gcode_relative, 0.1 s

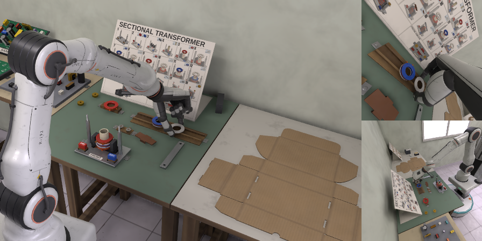R 637 -184 26, -2 -34 -94, 99 -11 2, 31, tips 21 30 176, 21 104 178, 9 62 95, -14 58 86, -31 58 77. Base. Camera -479 -549 899, 77 24 -58, 33 -94 5

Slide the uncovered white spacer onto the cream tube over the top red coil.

G91 G1 X-2.3 Y2.2 Z11.4 A0.0 B0.0 C0.0 S16.2
